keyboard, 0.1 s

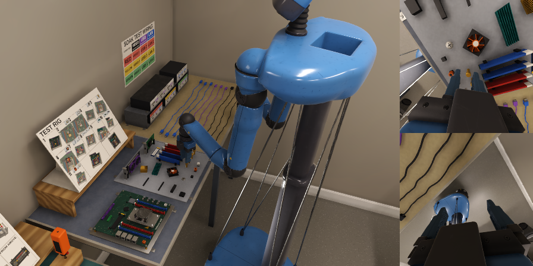R 324 1083 1772, 0 100 0, 77 0 64, 94. L -16 1106 1341, 0 100 0, -61 0 79, 29. Base. Camera 1178, 3 58 82, 100 -5 0

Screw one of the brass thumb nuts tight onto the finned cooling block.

L> d2 w4 q1 x3
